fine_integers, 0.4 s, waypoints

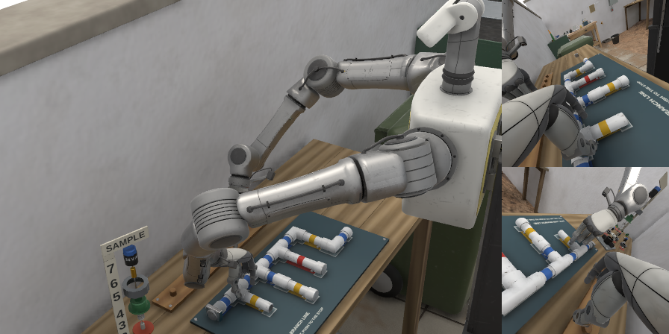R 604 25 79, -2 0 -100, -11 99 0, 36, tips 13 15 135, 16 87 136, 7 47 80, -11 44 71. L 499 194 61, -19 2 -98, 11 99 0, 29, tips 13 -19 134, 17 -81 136, 7 -48 77, -11 -43 70. Base. Camera -135 1336 1245, 40 -75 -52, -89 -45 -4
60436,2463,7896,1644,-31128,36,3592,1267,1484,13451,1615,8681,13576,697,4711,8047,-1078,4356,7140,49899,19387,6085,-1560,-29470,-104,2944,1334,-1875,13414,1671,-8113,13587,668,-4766,7663,-1087,-4301,6960,0,0,0

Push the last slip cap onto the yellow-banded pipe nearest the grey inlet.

56922,-7458,7838,4287,-32755,-316,3608,1268,1512,13452,1617,8645,13576,695,4707,8053,-1078,4424,7144,55410,21685,9270,-1850,-27615,-365,2818,1347,-1956,13415,1672,-8137,13590,673,-4707,7956,-1087,-4327,7069,-3,-5,-4
